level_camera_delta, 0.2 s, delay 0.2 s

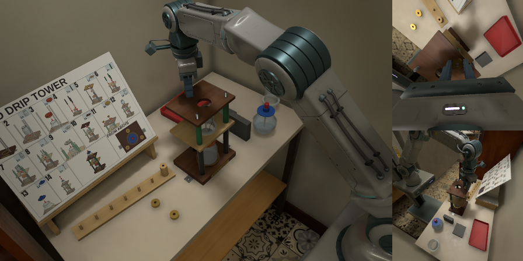R -61 559 733, 0 100 -1, -16 1 99, 27. Camera 844, -5 70 71, 100 7 0

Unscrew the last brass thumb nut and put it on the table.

R500500500500393502473
